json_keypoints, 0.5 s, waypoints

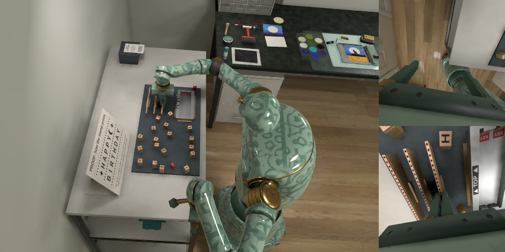R 573 -338 868, 0 1 -100, -100 -8 0, 5. L 349 307 1011, 0 -1 -100, 0 -100 1, 110. Base. Camera 398 752 2165, 1 -59 -80, -99 -11 7
{"right": {"points": [573.1, -339.7, 988.1, 585.8, -337.1, 868.1, 561.1, -339.1, 868.0]}, "left": {"points": [348.4, 307.3, 1130.9, 349.0, 241.6, 1011.3, 348.6, 371.6, 1010.6]}, "base": [0.0, 0.0, 0.000]}

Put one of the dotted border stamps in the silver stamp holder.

{"right": {"points": [529.5, -343.7, 1038.1, 540.3, -341.3, 918.2, 520.0, -342.9, 918.1]}, "left": {"points": [348.2, 307.6, 1131.0, 349.0, 241.9, 1011.4, 348.5, 371.9, 1010.7]}, "base": [0.0, 0.2, 0.000]}
